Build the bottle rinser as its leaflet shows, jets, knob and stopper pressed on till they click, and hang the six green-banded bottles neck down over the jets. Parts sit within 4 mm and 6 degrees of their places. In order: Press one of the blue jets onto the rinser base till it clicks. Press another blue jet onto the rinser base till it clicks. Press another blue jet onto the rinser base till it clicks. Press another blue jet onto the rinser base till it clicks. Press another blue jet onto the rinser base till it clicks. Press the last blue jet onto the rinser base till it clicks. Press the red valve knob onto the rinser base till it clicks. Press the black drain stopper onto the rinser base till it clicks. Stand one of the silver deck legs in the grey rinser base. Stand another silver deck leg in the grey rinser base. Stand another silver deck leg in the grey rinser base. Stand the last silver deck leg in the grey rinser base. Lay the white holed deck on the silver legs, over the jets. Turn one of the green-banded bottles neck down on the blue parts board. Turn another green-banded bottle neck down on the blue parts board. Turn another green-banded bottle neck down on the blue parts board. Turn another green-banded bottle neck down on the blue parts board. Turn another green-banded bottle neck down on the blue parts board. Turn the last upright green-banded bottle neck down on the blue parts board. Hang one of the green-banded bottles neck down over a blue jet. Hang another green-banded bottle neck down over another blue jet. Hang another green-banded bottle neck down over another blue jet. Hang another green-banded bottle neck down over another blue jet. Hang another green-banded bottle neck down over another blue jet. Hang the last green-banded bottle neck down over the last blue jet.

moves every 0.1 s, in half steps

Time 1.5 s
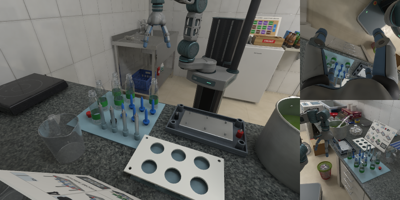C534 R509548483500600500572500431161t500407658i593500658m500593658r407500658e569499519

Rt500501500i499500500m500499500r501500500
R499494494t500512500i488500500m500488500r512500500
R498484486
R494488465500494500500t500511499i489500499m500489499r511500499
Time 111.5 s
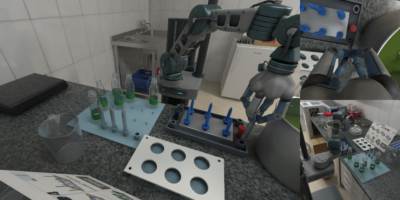C534 R587577347500600500551500414009t500488656i514500657m500516656r486500657e551512409

R500502500
hold
hold
R498502502498500500500
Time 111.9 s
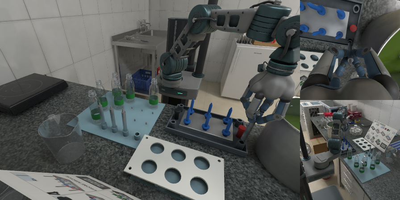C534 R587578347500600500551500414009t500488656i514500657m500516656r486500657e551512409

R499504506496500499500t500520488r534500475
R499506506
R499506504498500498500
R500508500
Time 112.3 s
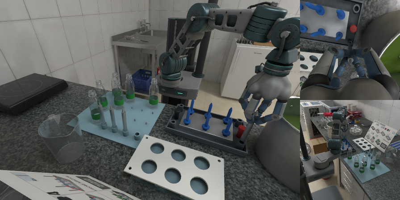C534 R587579348501600498551498414009t500488656i514500657m500516656r486500657e549511411

R500508500
R500510500
R500510500
R500510500
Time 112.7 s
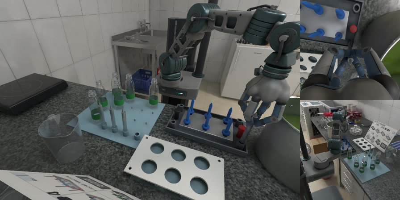C534 R587582348501600498551498414009t500488656i514500657m500516656r486500657e549511411

R498510500
R498512500
R500512500
R500510500
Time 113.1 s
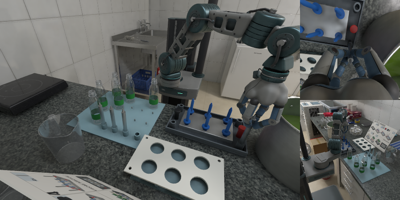C534 R587584348501600498551498414009t500488656i514500657m500516656r486500657e549511411

R500510500
R500510500i467500475
R500512500
R500512502
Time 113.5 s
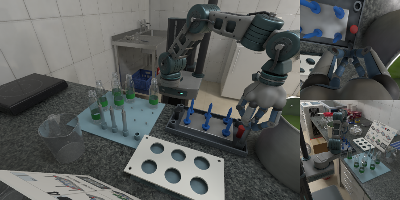C534 R587587348501600498551498414009t500488656i514500657m500516656r486500657e549512410

R500510502
R500510500
R500512500
R500512500
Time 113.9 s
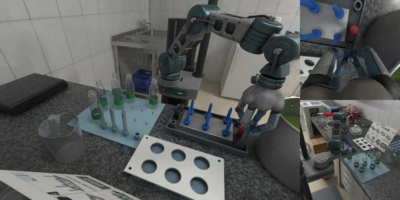C534 R587589348501600498551498414009t500488656i514500657m500516656r486500657e549512410

R500510500
R500510500
R498512500t500519489m500467476r534501474
R498512500
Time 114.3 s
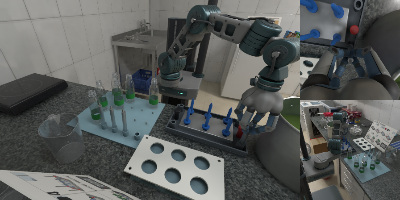C534 R587591348501600498551497414009t500488656i514500656m500516656r486500657e549512410

R500500500
hold
hold
hold
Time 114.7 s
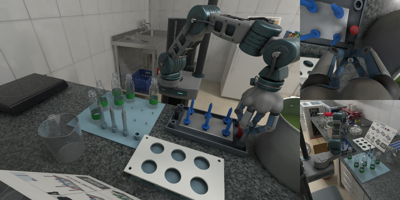C534 R587591348501600498551498414011t500487656i515500657m500517657r485500657e549512410

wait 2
Rt500513493i477500485m500477486r524500485
Rt500503498i494500497m500494497r506500497
Rt500498500i502500500m500502500r498500500
Rt500496500i503500500m500503500r497500500
Rt500494500i506500500m500505500r494500500
Rt500492501i506500500m500507500r494500500
Rt500494501m500504500
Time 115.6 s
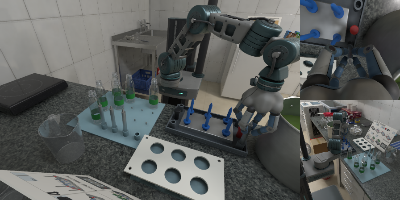C534 R587591348501600498551498414024t500479657i521500657m500522657r479500657e549512410

Rt500497501m500501501
R500494500
R498480500
R498462500t500498500i502500500m500502500r498500500
